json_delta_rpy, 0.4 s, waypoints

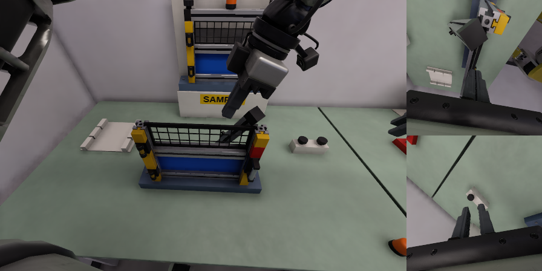R 487 -341 244, 40 0 -92, -87 32 -38, 17. L 384 38 290, -8 35 -93, -98 -22 1, 0. Base. Head 15 45. Camera 118 21 479, 68 18 -71, 26 -97 0

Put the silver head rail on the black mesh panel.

{"right": {"position": {"x": 0.2, "y": 0.1, "z": -0.5}}, "left": {"position": {"x": 40.8, "y": 19.4, "z": -6.6}, "rotation": {"roll": -19.0, "pitch": 7.0, "yaw": -13.2}, "grip": 0.55}, "base": {"forward": -0.2, "left": -0.1, "turn_left": 0.0}}
